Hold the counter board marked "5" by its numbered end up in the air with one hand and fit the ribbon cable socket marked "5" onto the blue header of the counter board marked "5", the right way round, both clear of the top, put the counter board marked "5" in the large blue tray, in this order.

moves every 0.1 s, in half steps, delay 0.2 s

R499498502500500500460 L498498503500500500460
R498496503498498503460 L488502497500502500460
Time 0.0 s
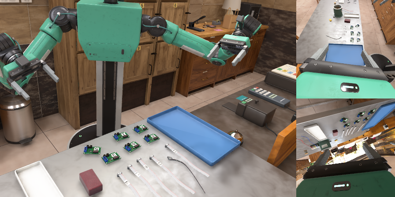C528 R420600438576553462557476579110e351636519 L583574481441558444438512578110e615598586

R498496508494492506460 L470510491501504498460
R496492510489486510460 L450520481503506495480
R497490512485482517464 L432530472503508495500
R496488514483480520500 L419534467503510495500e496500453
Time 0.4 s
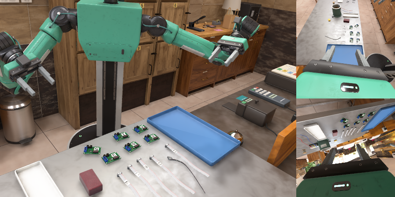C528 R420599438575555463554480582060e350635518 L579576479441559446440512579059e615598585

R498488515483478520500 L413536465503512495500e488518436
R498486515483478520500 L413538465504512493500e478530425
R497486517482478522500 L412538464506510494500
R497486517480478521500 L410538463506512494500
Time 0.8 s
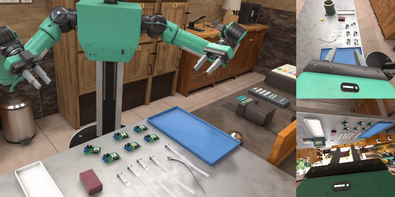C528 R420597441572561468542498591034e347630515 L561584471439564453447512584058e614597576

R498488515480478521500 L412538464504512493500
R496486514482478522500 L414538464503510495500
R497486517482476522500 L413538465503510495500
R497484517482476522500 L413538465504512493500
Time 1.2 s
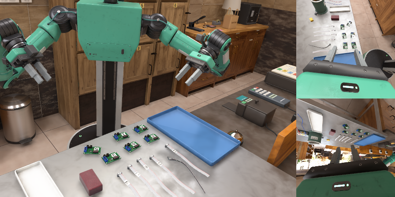C528 R420594444566568470525518595034e344624512 L542593462439569461455511589058e607604559

R496484514482478522500 L414538464504512493500
R496486514482478522500e499478483 L414540464503510495500
R498486515482476522500 L414540464505510496500
R499484513482476522500e484466488 L414538464506512494500
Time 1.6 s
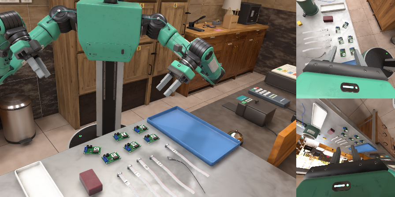C528 R419591447559575471503534594034e342618509 L523603454439573469464509593058e597610542

R496486514482478522500e471454494 L416536465504512493500
R495486516483478520500e478460494 L415538466504510493500
R498484515481476519500 L415540466504510493500
R499484513480476521500e486464492 L417538463503512495500
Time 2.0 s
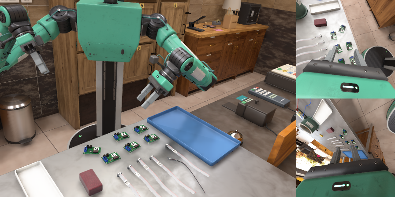C528 R419588449551580469480545587034e338610506 L504612445440577478473506596058e584613528

R499486513482478522500e478452494 L415538462503512495500
R499484513482478522500e483460494 L416538465504510493500
R496484514482478522500e495474492 L416538465504510493500
R499484513482478522500e498478492 L421540465503510495500
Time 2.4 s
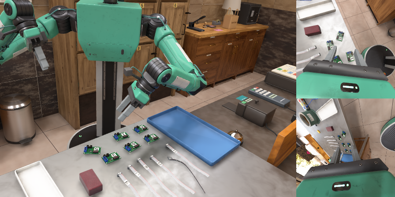C528 R418586452543584466458552574034e334602505 L485621436442580486482504598058e568614515

R500484512480476521500e485462498 L424544467503510495500
R499484513482478522500e478458501 L437548473502508497500
R499484513483480520500 L455550482501506498500
R502486513486482515500 L476548490501502498500
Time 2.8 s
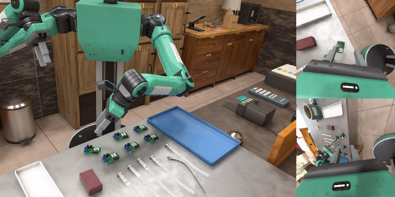C528 R417582454535585461437553557034e332595504 L468631428445583494490501599058e551612506

R502490508490486513500 L490542496500500500500
R501492506495492509500 L499528502
R502494504498496503500
hold
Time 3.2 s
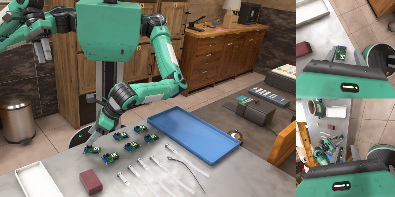C528 R417580456531585457425550544034e330590504 L462641426446584496492500600058e543614504

L502498501
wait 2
L502496504
R504496505 L504494505
hold
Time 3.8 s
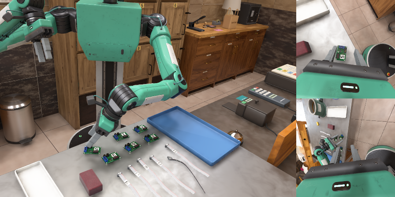C528 R417580456531585457425549543034e330589503 L462642426446584495492500600058e543615504

hold
hold
L493514496
L486528489
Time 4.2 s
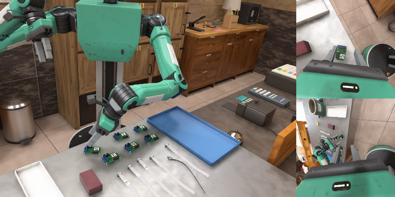C528 R417580456531585457425549543034e330589503 L463642426446584495492500600058e544615504

L483536485
L485534486500498500500
L490526494e472510499
R502498504 L496514500e483508501
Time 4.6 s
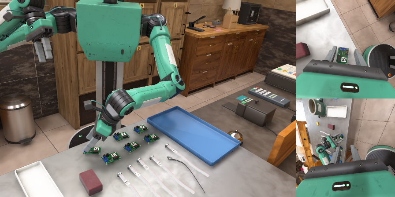C528 R417580456531585457425549543034e330589503 L460647423446584496492500600058e540615504

hold
L501500503
L501498503500500500460
L501498503500500500460
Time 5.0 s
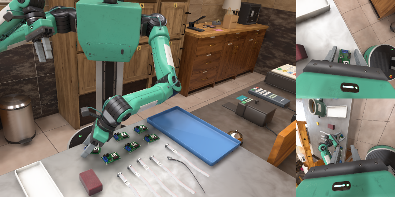C528 R417580456531585457425549543034e330589503 L458651422446584495491500600058e537617504

L502498501500500500460
L502498501500500500490
L502498501500500500490
L501498503499500502490
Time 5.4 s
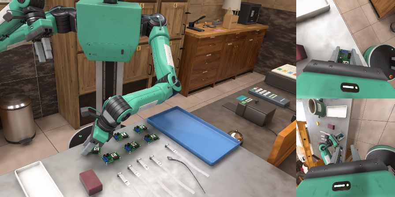C528 R417580456531585457425549543034e330589503 L458652422446584496491500600039e537617504

hold
L502498504500500500500
hold
hold
hold
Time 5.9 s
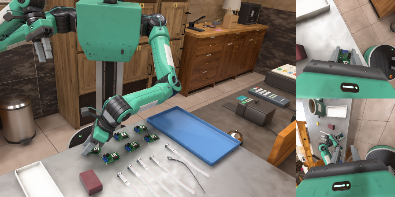C528 R417580456531585457425549543034e330589503 L458652422446584495491500600039e537617504

L502480501
L502462501
L501452503503496499500
L497450505507490500500
L492460505513482498500
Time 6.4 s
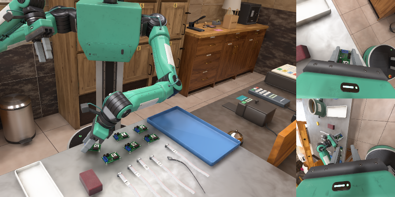C528 R417580456531585457425549543034e330589503 L458647422446584495490499600039e537615503

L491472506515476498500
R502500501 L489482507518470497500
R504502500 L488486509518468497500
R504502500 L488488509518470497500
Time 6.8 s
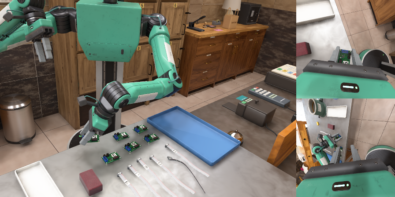C528 R417580456531585457425549543034e330589503 L457639423448585496475490596039e537612501

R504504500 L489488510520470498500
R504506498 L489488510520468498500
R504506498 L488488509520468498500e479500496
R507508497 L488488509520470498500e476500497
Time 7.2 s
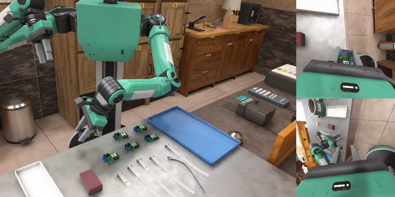C528 R418581456531585457425549543034e331590503 L453637425450587496452476585039e535611500

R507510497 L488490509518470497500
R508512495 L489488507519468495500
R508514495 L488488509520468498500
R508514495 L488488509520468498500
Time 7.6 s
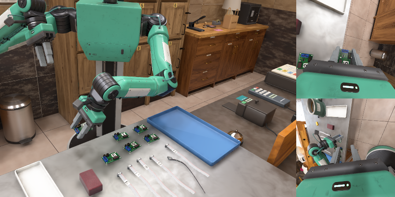C528 R419583454531585457425549543034e331591503 L450635426452588497433466566039e531611500

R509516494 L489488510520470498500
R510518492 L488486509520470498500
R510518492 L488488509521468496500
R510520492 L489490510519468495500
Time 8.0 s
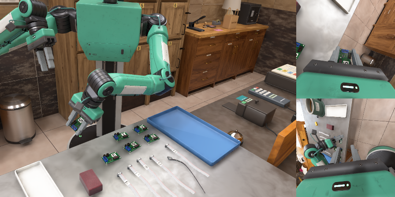C528 R420587453531585457425549543034e332593503 L447632427454589500419458542039e528610499

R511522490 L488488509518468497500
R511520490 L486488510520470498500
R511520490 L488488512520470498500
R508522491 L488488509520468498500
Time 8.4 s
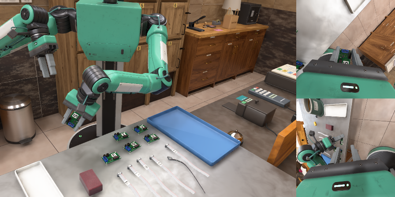C528 R422593450531585457424549543034e333595503 L444630429455589502411456514039e524608498

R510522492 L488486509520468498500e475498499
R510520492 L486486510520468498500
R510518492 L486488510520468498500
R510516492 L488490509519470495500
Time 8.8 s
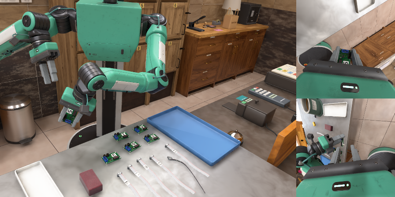C528 R424598447531585457425549543034e334597503 L441628431455589506411457485039e520608498

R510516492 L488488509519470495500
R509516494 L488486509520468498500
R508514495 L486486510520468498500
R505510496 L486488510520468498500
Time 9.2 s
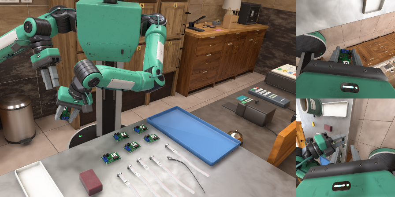C528 R426602445531585457425549543034e335599503 L438626432456589508417463457039e516607497

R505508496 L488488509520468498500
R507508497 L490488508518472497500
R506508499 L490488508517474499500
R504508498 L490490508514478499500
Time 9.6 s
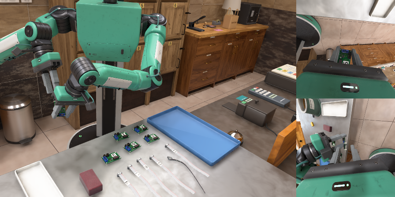C528 R427605443531585457425549543034e336601503 L434624434455588511431473433039e513607497

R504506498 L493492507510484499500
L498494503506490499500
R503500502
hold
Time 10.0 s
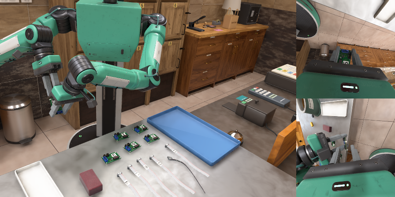C528 R427607443531585457425549543034e336602503 L432622435453588513442480421039e511606498

hold
R506510494500502500500
R509524485500504500500
R514530481
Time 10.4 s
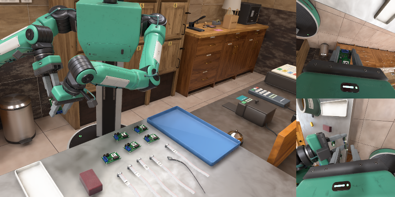C528 R427607442531585457425549543034e336602503 L432622434453588513442481421039e511606497

R514530481500504500500
R510524487
R506512494
R503504499
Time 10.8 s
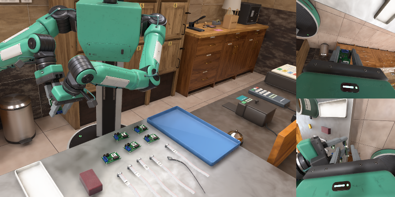C528 R430614438529585457426549546034e339605503 L432622434454588513442481421039e511606497

hold
hold
R501496503500500500466
hold
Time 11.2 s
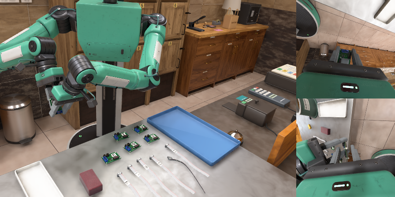C528 R430616437529585456426549546034e340606503 L432622434454588513442481421039e511606497

hold
R503498502
hold
hold
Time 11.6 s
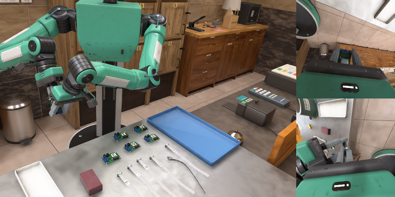C528 R430615437530585456426549546006e339605503 L432622434453587513442481421039e511606498

hold
L501498503500500500517
hold
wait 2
L506490501
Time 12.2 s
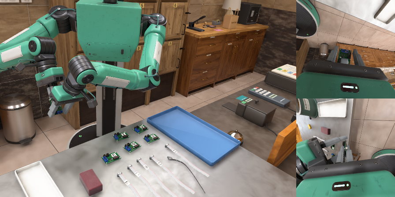C528 R430616437530585456426549546006e340606503 L432622434453587513442480421056e511607498

L514476499
L527466498498502499500e522476488
R506496501 L542462493497504498500e533472488
R517492503498500499500 L558468489496506500500
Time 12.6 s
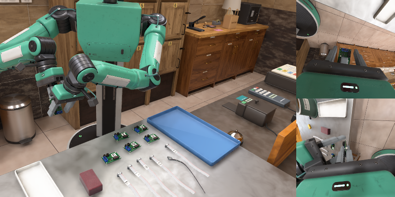C528 R430615437529585456426549546006e340606503 L433620434453587513442481421056e512605497

R530488504497500498500 L573482489493510500500
R543484506497498498500e533508481 L586500490489514498500
R558480505497498498500 L594512488488518497500
R567478506495498497500 L600520486486520496470
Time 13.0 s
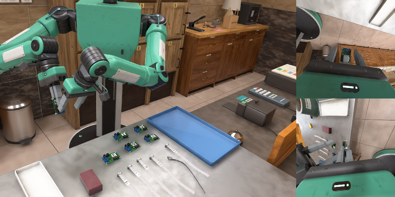C528 R434614437530584455427550545006e342606501 L445614432455588512438478425056e521602495

R570476508495498497500 L602522488486518496500
R569476510495498497500 L599522488485518498500
R569476507495498497500 L600522486487520499500
R569478507495500497500 L600522486488518497500e552506515
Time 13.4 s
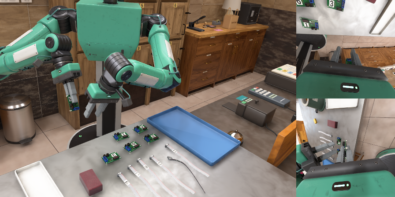C528 R447610438533582454427553543006e352606495 L467618429459591508428473436026e536604497

R569476507493498496500 L600522486486518496500e551506517
R569476507493498496500 L597522487486518496500e551500517
R569476507496498495500 L597522487486518496500e548498518
R569476507496498495500 L598522485485518498500
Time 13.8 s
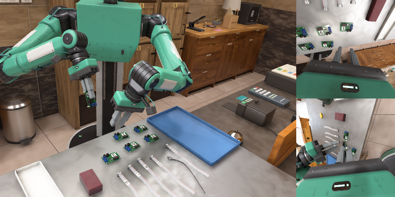C528 R463605439535579451428557540006e364605489 L489623425461592504419468451026e549605501

R566478508495498497500e562496484 L597520484485518498500
R567476509495498497500 L598520485486518496500
R569476507495500497500 L597520487486518496500
R564478507496500495500 L593520487486518496500
